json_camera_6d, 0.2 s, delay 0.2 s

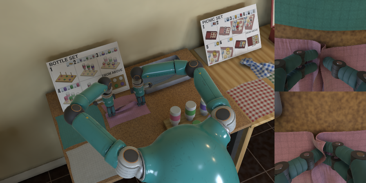R 13 63 1844, 6 68 73, 38 66 -65, 0, tips 0 -5 140, 12 7 144, -12 5 145. L -154 118 1808, 6 68 73, -37 -66 65, 7, tips 0 13 142, 12 -11 143, -12 -12 143. Base. Camera 1405, -6 -68 -73
{"right": {"position": [0.013, 0.063, 1.844], "rotation": [0.921, -0.322, 0.219, 0.384, 0.659, -0.647], "gripper": 0.000, "thumb": [0.000, -0.005, 0.140], "index": [0.012, 0.007, 0.144], "middle": [-0.012, 0.005, 0.145]}, "left": {"position": [-0.154, 0.118, 1.808], "rotation": [-0.928, 0.306, -0.212, -0.368, -0.662, 0.653], "gripper": 0.007, "thumb": [0.000, 0.013, 0.142], "index": [0.012, -0.011, 0.143], "middle": [-0.012, -0.012, 0.143]}, "base": [0.000, 0.000, 0.000]}

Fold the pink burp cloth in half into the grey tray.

{"right": {"position": [0.015, 0.064, 1.847], "rotation": [0.921, -0.324, 0.216, 0.383, 0.659, -0.647], "gripper": 0.000, "thumb": [0.000, 0.015, 0.128], "index": [0.012, -0.010, 0.135], "middle": [-0.012, -0.016, 0.133]}, "left": {"position": [-0.154, 0.118, 1.807], "rotation": [-0.928, 0.306, -0.212, -0.368, -0.661, 0.654], "gripper": 0.017, "thumb": [0.000, 0.019, 0.145], "index": [0.012, -0.016, 0.147], "middle": [-0.012, -0.016, 0.147]}, "base": [0.000, 0.000, 0.000]}
